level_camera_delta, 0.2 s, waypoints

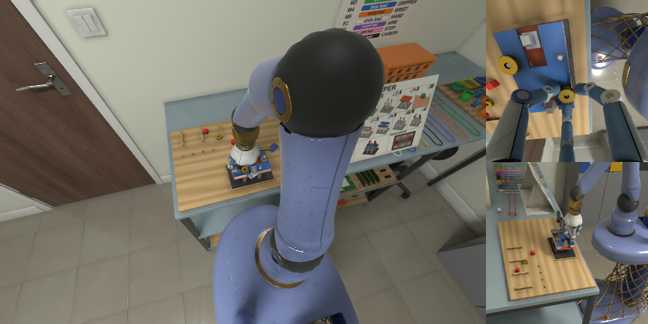R 7 618 366, 0 100 0, -39 0 -92, 28, tips 0 -21 147, 19 11 147, -19 11 146. Base. Head -15 57. Camera 729, 0 84 54, 100 0 0

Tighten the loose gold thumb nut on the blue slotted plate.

R500500500500500500480t500506500i496497500m503498500 B500500500
